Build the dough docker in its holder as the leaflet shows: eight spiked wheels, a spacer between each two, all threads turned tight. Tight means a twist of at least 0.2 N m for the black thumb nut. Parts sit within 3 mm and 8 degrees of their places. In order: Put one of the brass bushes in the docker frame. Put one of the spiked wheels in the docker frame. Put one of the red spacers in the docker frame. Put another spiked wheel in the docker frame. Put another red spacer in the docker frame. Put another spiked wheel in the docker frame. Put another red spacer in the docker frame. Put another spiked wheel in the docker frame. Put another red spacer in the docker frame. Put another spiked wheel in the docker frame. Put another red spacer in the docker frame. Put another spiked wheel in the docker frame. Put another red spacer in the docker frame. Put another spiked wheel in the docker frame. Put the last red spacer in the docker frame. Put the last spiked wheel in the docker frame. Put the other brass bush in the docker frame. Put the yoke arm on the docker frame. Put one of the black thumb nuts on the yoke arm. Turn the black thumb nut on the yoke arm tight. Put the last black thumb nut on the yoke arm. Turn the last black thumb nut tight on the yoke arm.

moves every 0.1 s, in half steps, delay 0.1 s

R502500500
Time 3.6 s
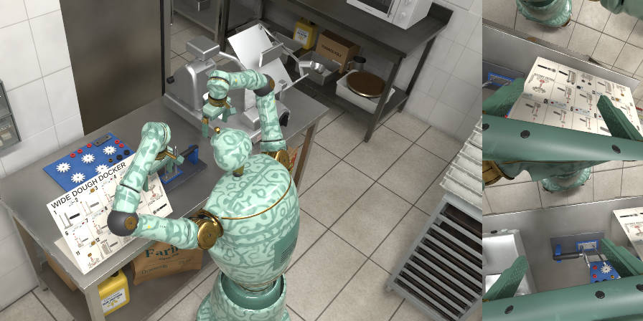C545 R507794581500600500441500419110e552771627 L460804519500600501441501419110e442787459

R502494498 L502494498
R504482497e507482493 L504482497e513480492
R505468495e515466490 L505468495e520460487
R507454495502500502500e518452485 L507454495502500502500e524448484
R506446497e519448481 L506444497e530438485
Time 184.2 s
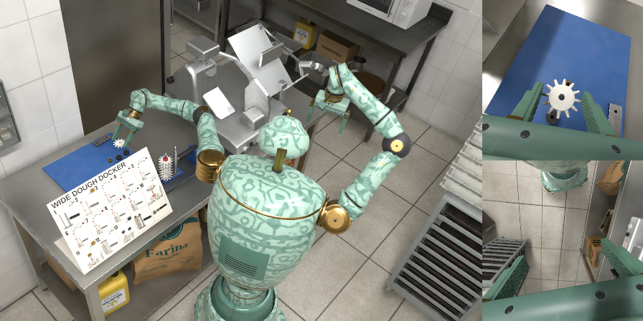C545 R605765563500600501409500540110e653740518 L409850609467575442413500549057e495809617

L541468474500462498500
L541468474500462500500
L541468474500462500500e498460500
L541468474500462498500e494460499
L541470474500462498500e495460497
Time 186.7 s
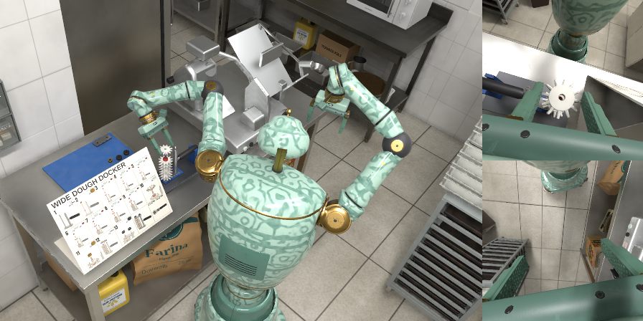C545 R605765563500600501409500540110e653740518 L460828581553574460440500420057e501772611

hold
L500506498
L499516496
L500522498
L500524498
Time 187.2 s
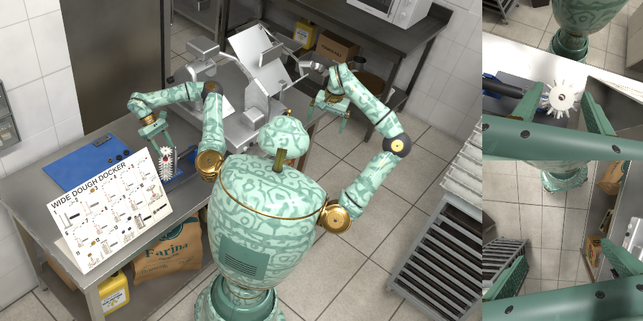C545 R605765563500600501409500540110e654740518 L460831581553574460439500420057e501774612

L500524500
L500526500
L500526498
L500526498
L500516498
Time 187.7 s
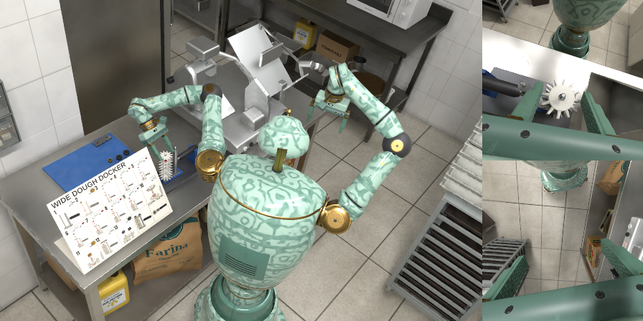C545 R605765563500600501409500540110e654740518 L461838581553574460439501420057e500779614

L500508498500500500510
L500502498500500500506
hold
hold
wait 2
L491492507
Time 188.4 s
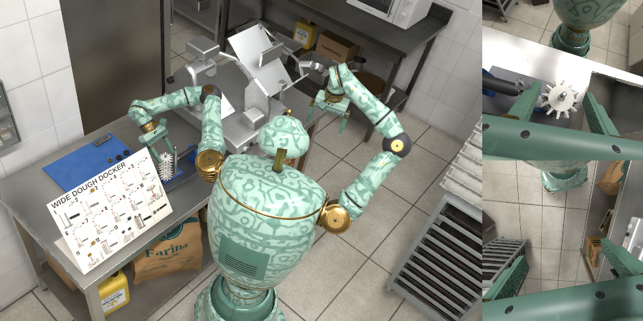C545 R605765563500600501409500540110e654740518 L461839581553574460439500420063e500780614

L478484515
L460474528
L447470536500502500464
L446482534500510500500
L455498525500518500500
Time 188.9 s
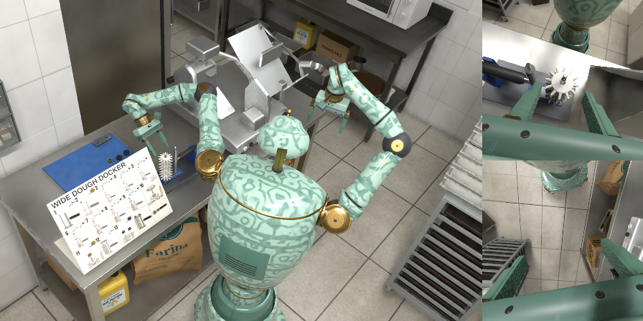C545 R605765563500600501409499540110e654740518 L450833588552574458437500422027e492775611

L464508517500528500500
L468514513500536500500
L463520511500538500500
L459524512500538502500
L457524512500540502500
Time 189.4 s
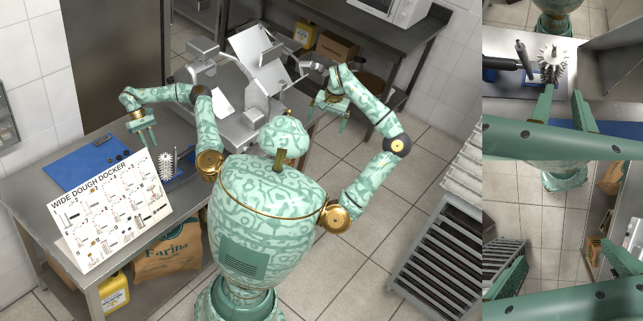C545 R606765563500600501409499540110e654740518 L441837591540574446419500441027e490783614

L458526514500540500500
L458526514500540500500
L458526514500540500500
L458524514500540502500e505532505
L458524514500540502500e505532505
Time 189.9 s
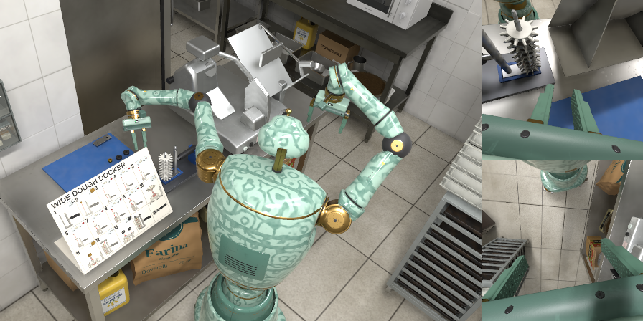C545 R605765563500600501409499540110e654740518 L430844595518574435404501474027e491794616

L458524514500540500500e507540505
L458526516502538500500e507542503
L458524516502538502500e508538503
L458524514500540502500e508536501
L458524514500540502500
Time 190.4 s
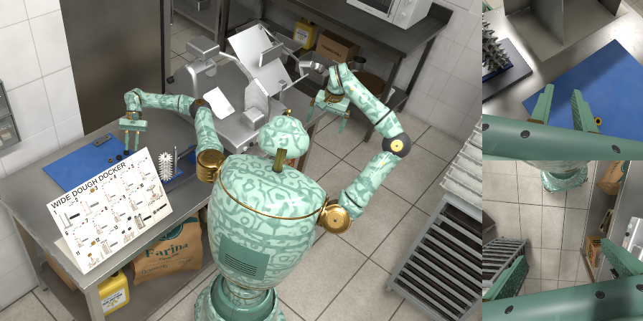C545 R605765563500600501409499540110e653740518 L419851599495574433400500508027e492804616

L458526516500540500500
L458526516500540500500
L458524516500540500500
L458524516502540502500
L458526516502540502500
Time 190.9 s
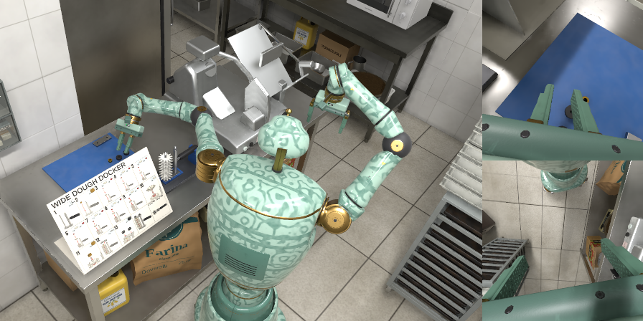C545 R605765563500600501409500540110e654740518 L408857603472574439410501543027e493813616

L458526516500538500500
L460524516500538500500
L466520513502532500500
L475514510502524502500
L486508504500514502500
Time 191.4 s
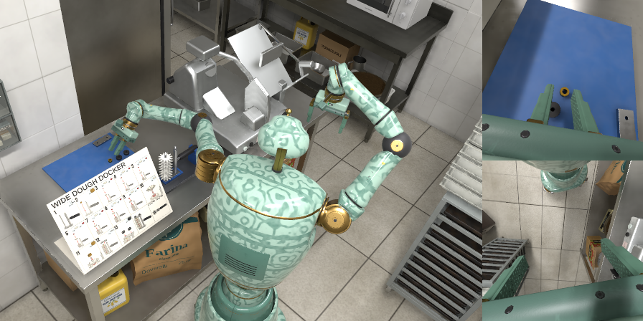C545 R605765563500600501409500540110e654740518 L398864606454574452428501569027e493820615

hold
hold
L500498498
hold
L495506495
L493516491
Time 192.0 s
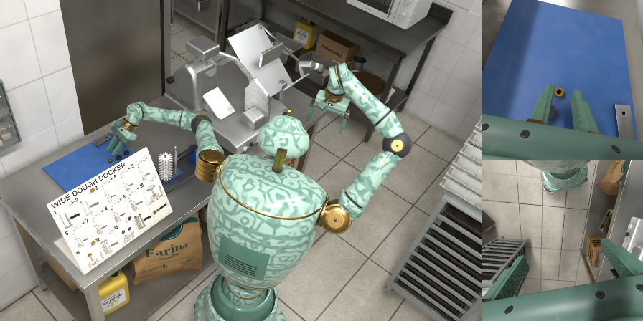C545 R606765563500600501409500540110e654740518 L396865606451574454431500572027e493821614

L490530485
L487538484e487514496
L490534487e490512498
L495524493
L500514498
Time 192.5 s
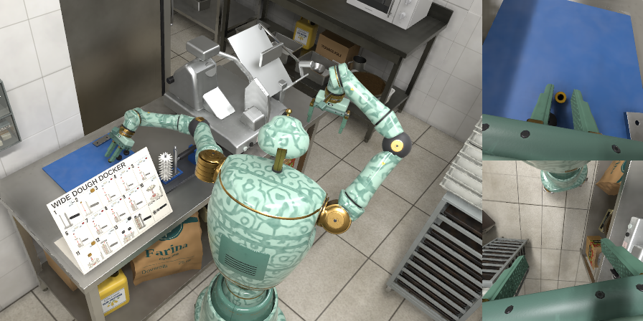C545 R605765563500600501409499540110e653740518 L394873603452574453431500572027e491825613

L500506500
L500502500
hold
L500500500500500498486
hold
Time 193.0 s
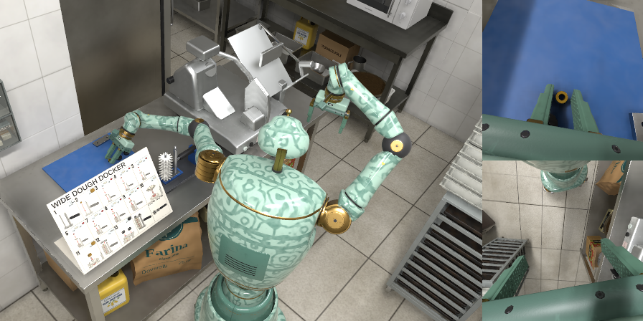C545 R605765563500600501409500540110e653740518 L394874603452574453431500572022e491825613

hold
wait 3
L500486498
L502472498
L511452494
L519442491500498500500
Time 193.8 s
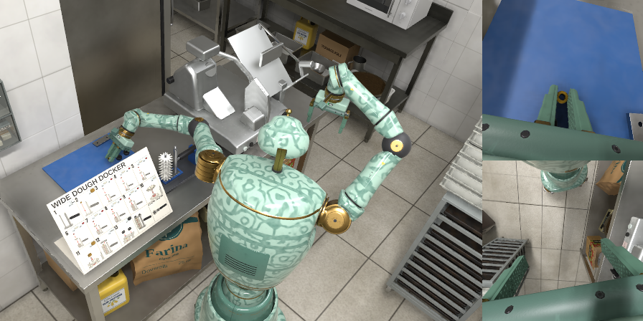C545 R605765563500600501409500540110e653740518 L395869603452575454431500572016e492822614

L523450491500484500500
L523466489500470500500
L526470486500464500500
L536466485500462500500
L542462482500462500500
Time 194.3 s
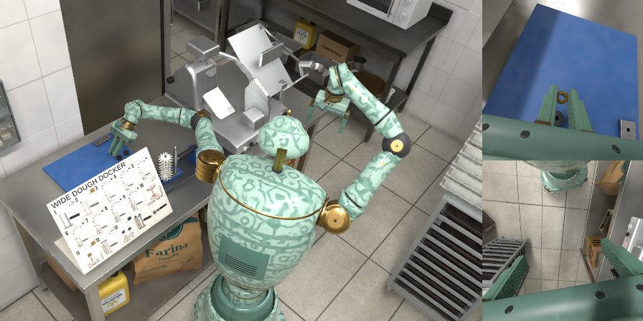C545 R605765563500600501409500540110e653740518 L402858601464575444416500554016e493815616

L544462481500462500500
L544462481500462500500
L544462481500460500500
L546462481500460498500
L546462481500462498500
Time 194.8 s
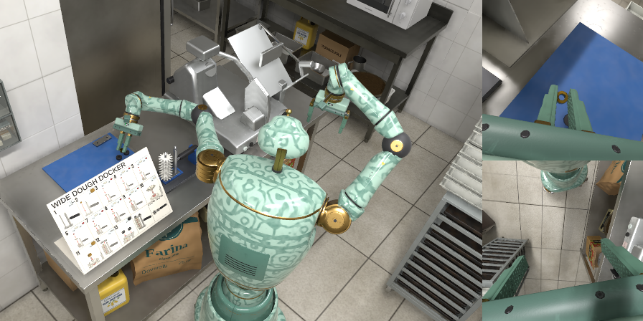C545 R605765563500600501409500540110e653740518 L412849597482575436403499526016e493805617

L544462481500462500500
L544462481500460500500
L546462481500460498500
L546462481500462498500
L544462483500462498500e497448492
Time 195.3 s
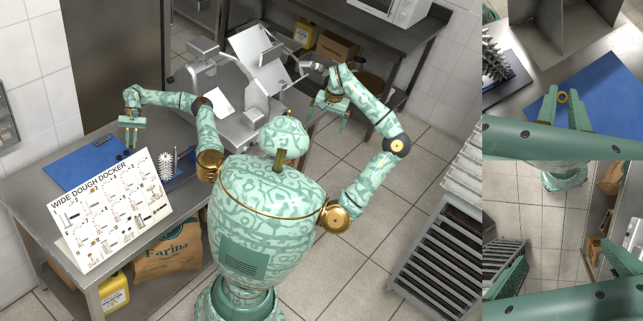C545 R605765563500600501409500540110e653740518 L424839593505575434400500492016e493795616

L544462483500460500500e495444491
L542466484500460500500e495452491
L540468484500462498500e499460490
L536474487500464498500e492458489
L533480489500462498500
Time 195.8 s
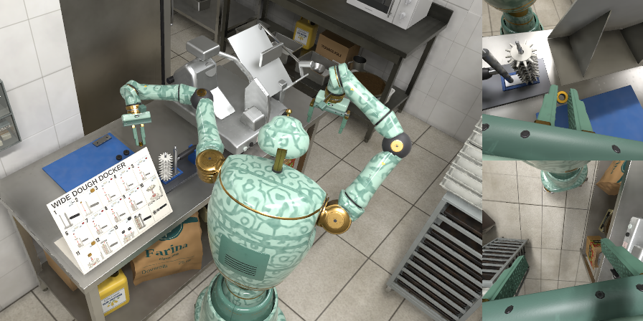C545 R605765563500600501409500540110e653740518 L435830589527575439409500459016e492783614

L531484489500464500500
L531486489500468500500
L544486483500474500500
L561488477500476500500
L577496472502472500500
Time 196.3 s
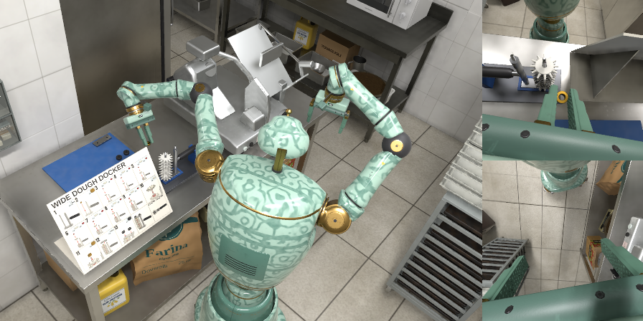C545 R605765563500600501409500540110e653740518 L445827586543575449424500435016e495775612

L579504472502470500500
L559508477500474498500
L536508487498484498500
L517506493500492498500
hold
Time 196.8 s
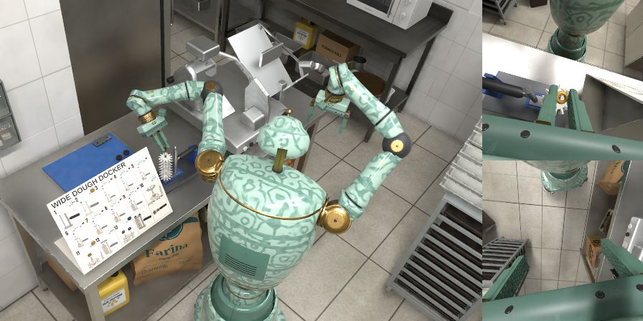C545 R605765563500600501409500540110e653740518 L460828581553574459439500421016e502773612

hold
hold
L500506498
L498512498
L498518500
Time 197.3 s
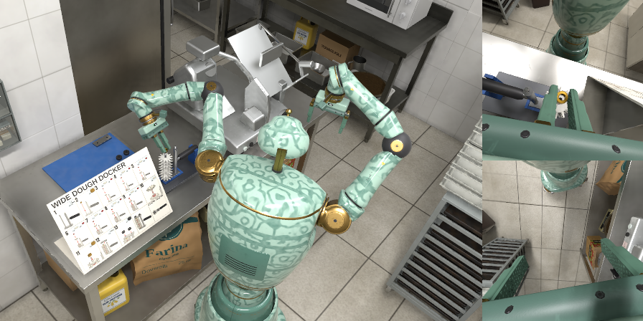C545 R606765563500600501409500540110e653740518 L461830581554574460440500420016e502774612

L498520500
L500522498
L500520498
L500520500
L500518500
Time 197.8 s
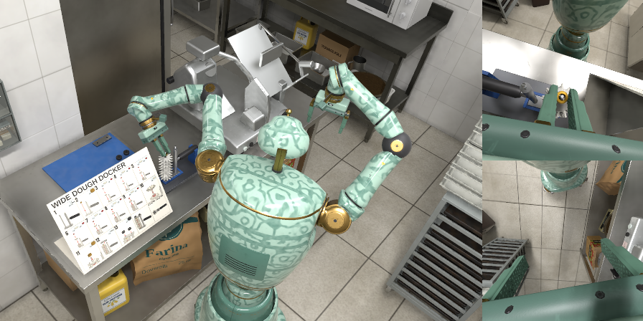C545 R605765563500600501409499540110e653740518 L460835581553574460440500420016e501778613

L500512498
L500504498500500500510
L500500500500500500507
L500500500
hold
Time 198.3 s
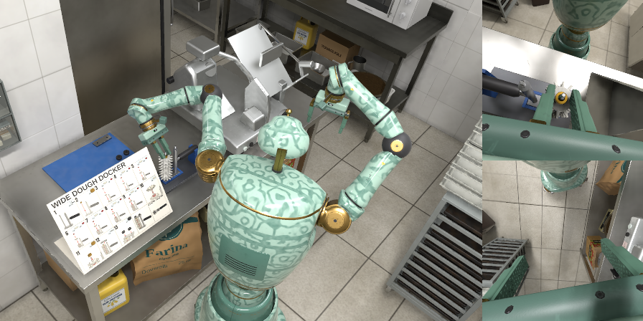C545 R605765563500600501409500540110e653740518 L461837581554574460439500420023e501779614

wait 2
L493492505
L482484513
L465476525
L455474535500498500540
L460484530500486502540
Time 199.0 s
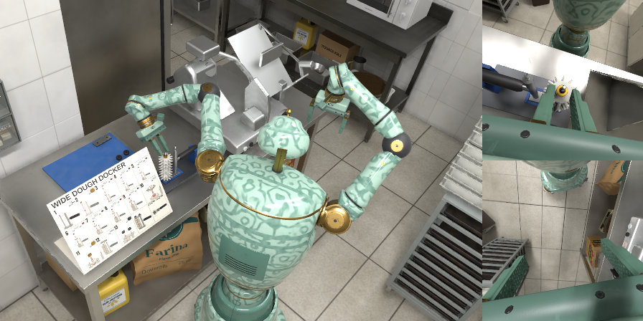C545 R606765563500600501409499540110e653740518 L454832586554574460440500420040e495775612

L473496520498474502540
L478506517498466502532
L479510519498464502500
L475514520498462502500
L471514522498460502500
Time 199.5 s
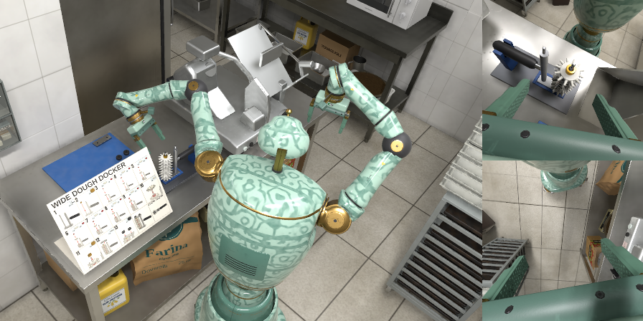C545 R605765563500600501409499540110e653740518 L447834591562575475465497406095e482770606

L471514522498460502500
L471514522498462502500
L471514522498462502500
L471516522498462502500
L471516522499462504500
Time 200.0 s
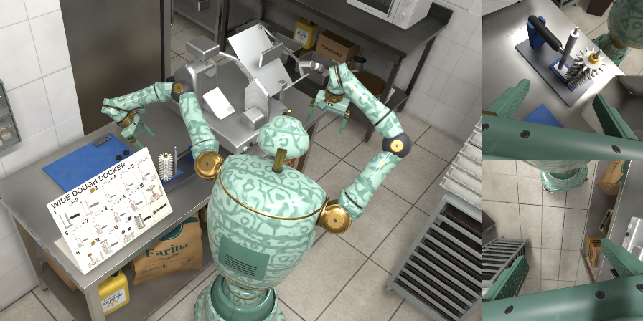C545 R605765563500600501409499540110e653740518 L439838597566575496500495400095e470769600

L469514523499462504500
L469514523498460502500
L469514523498460502500
L469514523498462502500
L471514524497462505500
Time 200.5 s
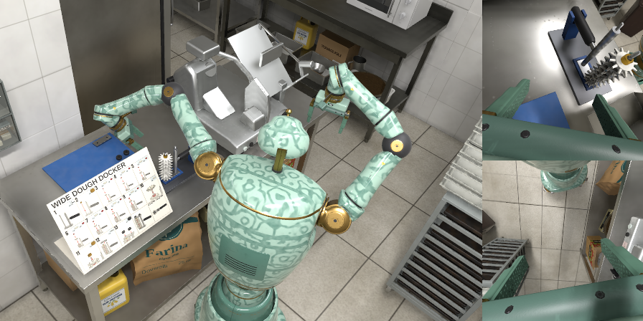C545 R605765563500600501409499540110e653740518 L431841603562577517534493406095e463769596

L471514522497462505500
L469514523498462502500
L467514523498462502500
L467516523499460504500
L469514523499462504500
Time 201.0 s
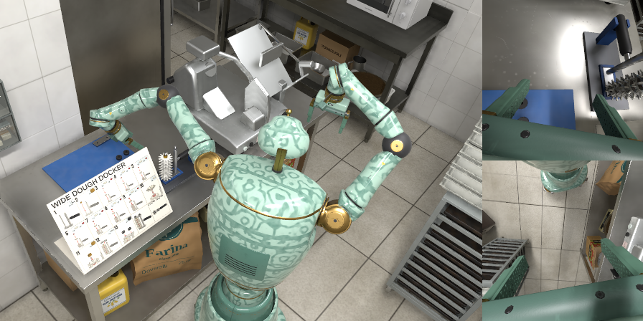C545 R605765563500600501409500540110e653740518 L424845609553578532561491422095e460771595

L469514521498462502500
L469514521498462502500
L469514521499460504500
L469514523497460505500
L469514523496462503500
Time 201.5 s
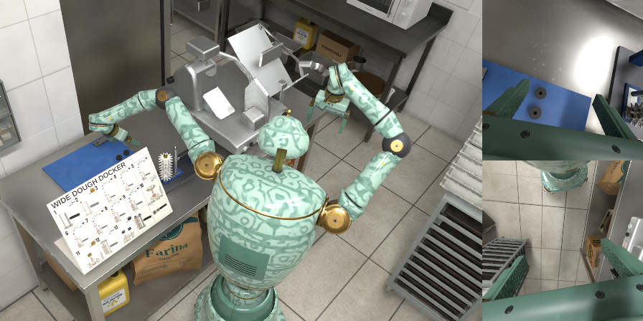C545 R605765563500600501409500540110e653740518 L415849615537580547585491448095e460773595

L467514523498462502500
L467514521499462504500
L469514521499462504500
L469514521498462502500
L467514521496460503500
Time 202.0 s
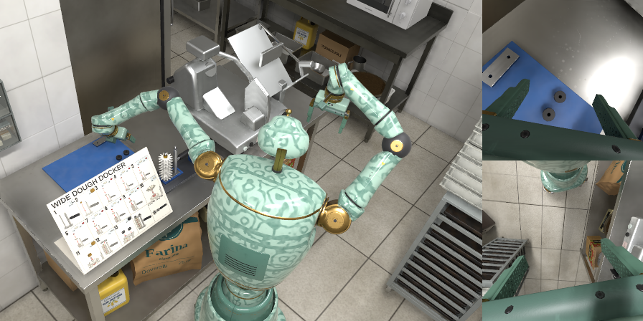C545 R605765563500600501409500540110e653740518 L407853620518582554598492480095e461775598

L467514521497460505500
L469512521499462504500
L469512521498462502500
L468514519498462502500
L466514519497462505500
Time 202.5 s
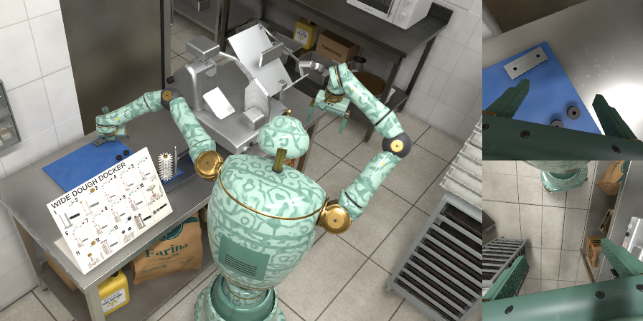C545 R605765563500600501409500540110e653740518 L397857626495584554598494518095e464778601

L467512521497462505500
L469512521498462502500
L468514519498462502500
L468514519497460505500
L468512519497460505500
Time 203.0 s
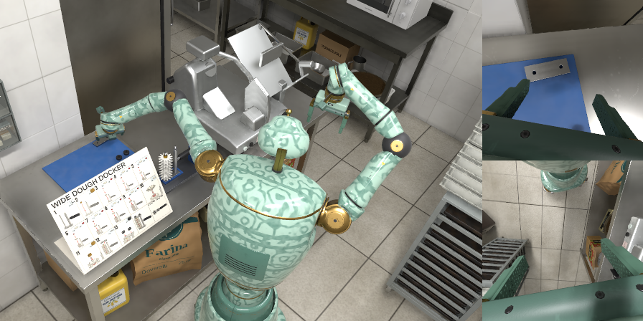C545 R605765563500600501409500540110e653740518 L390861631478585548588496548095e468784605

L470512519499462504500
L472510516498468502500
L478510513498474502500
L481508511498478502500
L485506508498480502500
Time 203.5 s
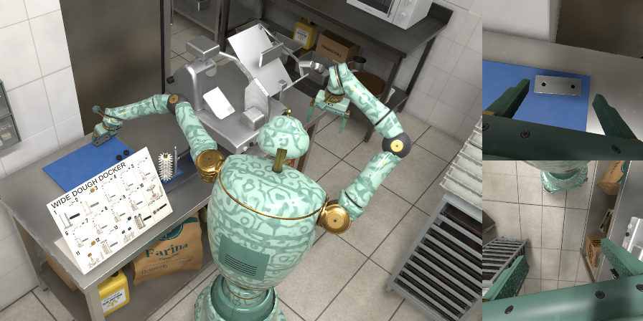C545 R605765563500600501409499540110e653740518 L382865635462585536568499573095e470790608

L491502505
hold
hold
hold
L498506500500498500500
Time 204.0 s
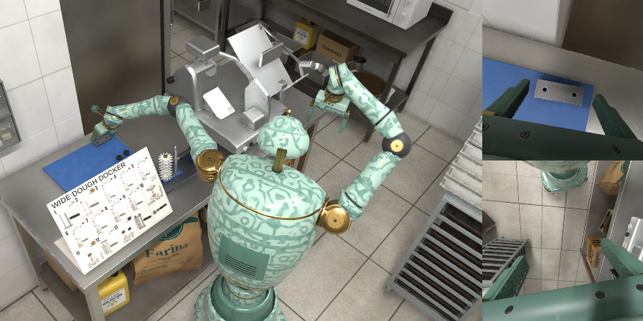C545 R605765563500600501409500540110e653740518 L381865636460585534565500576095e470792608

L494514503
L491526505500498500500
L489534506500498500500
L490530503500498500500
L496520501
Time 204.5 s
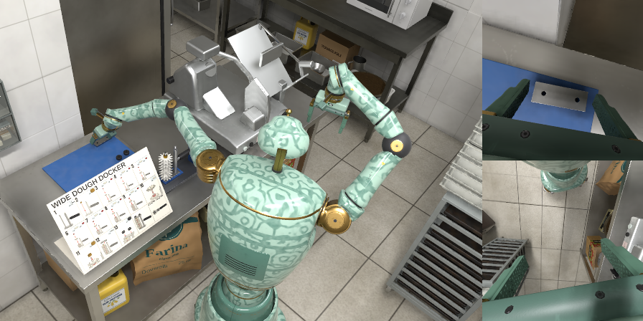C545 R605765563500600501409500540110e653740518 L379872638460585533563500578095e467797607

L500510500
L500506500
L500502500
hold
L500498500500500500485
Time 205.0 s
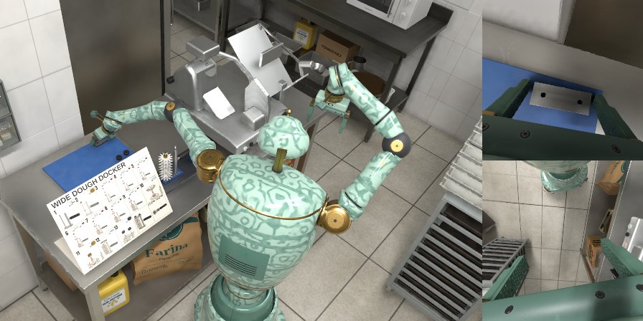C545 R605765563500600501409500540110e653740518 L379873638459585533563500578095e467799607

hold
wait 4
L500498498500500500495
hold
hold
L502486500500508500500
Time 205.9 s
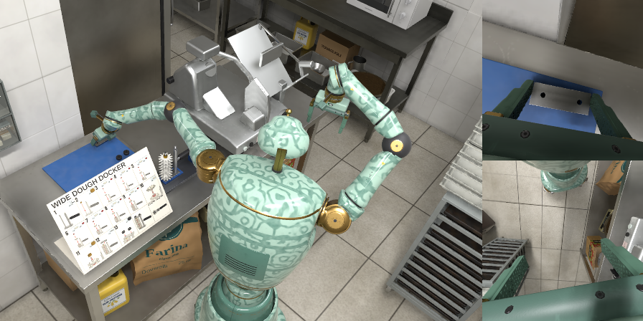C545 R605765563500600501409500540110e653740518 L378873637460585533563500578085e466799607

L504470499500520500500
L510454497500530500500
L515444492500534500500
L519450491500538500500
L521464489500540500500
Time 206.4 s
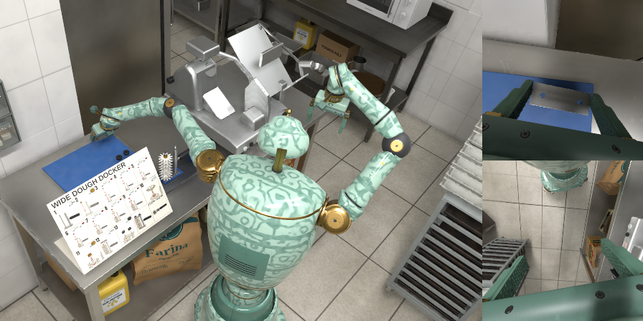C545 R605765563500600501409500540110e653740518 L381863637469585542581500559085e465790605

L521476489500540500500
L521480489500540500500
L524480486500538498500
L528478484500538498500
L530476483500540498500
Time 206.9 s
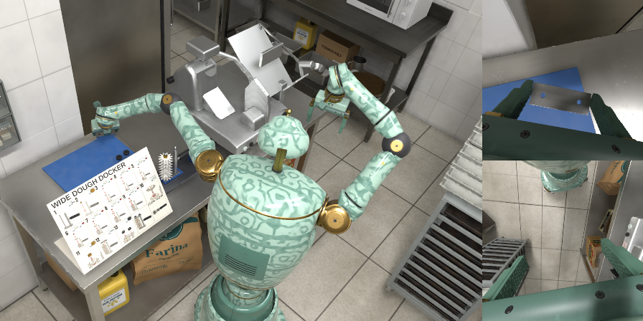C545 R605765563500600501409500540110e653740518 L387858634484585550595500530085e463783602

L532476481500540500500
L532476481500538500500
L532476483500538500500
L532476481500540498500
L532476481500540498500
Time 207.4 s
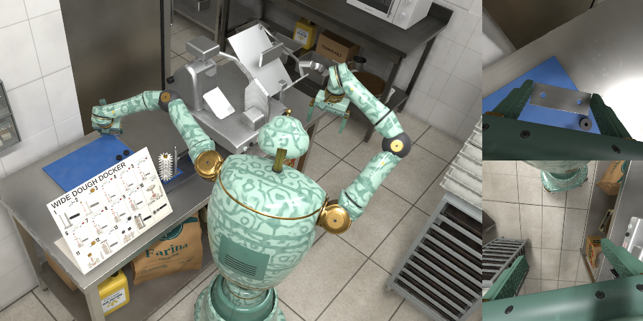C545 R605765563500600501409500540110e653740518 L395852630502585552600501495085e461778599

L532476481500540498500
L532476483500540500500
L532476481500540500500
L532474481500538500500
L531474479500538498500
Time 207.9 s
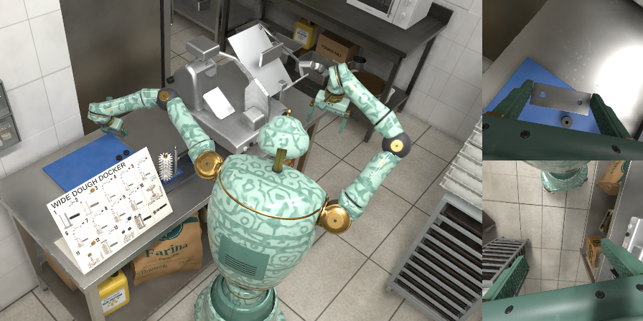C545 R605765563500600501409500540110e653740518 L403846625520585548592501460085e460774597

L532476481500540498500
L530476481500540498500
L529476480500538500500
L531476479500538500500
L531476479498540500500
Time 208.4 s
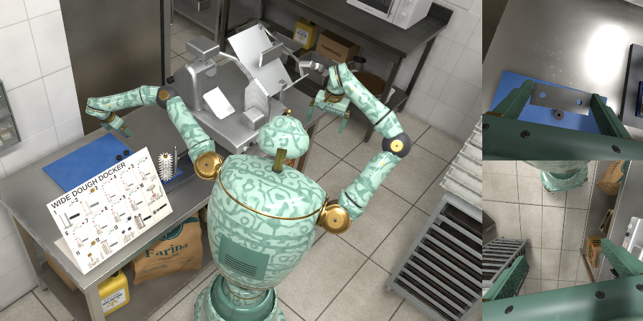C545 R605765563500600501409500540110e653740518 L411840620536585538572501431085e461771595

L530476481498540500500
L529476480500540498500
L529476480500538498500
L529474480500538500500e510482497
L529476480500540500500
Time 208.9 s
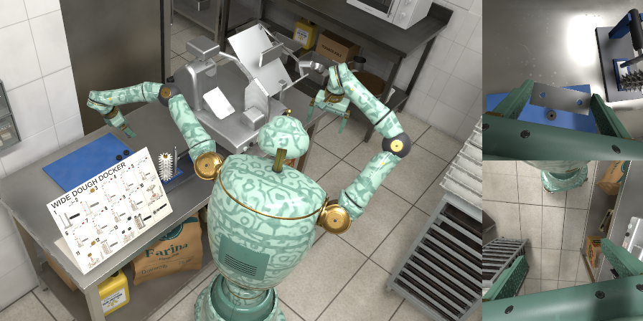C545 R605765563500600501409500540110e653740518 L419834616547585523544500410085e463767595

L529476480500540498500
L527478480500538498500
L526482482500538500500
L526484482500540500500
L524486482498540500500
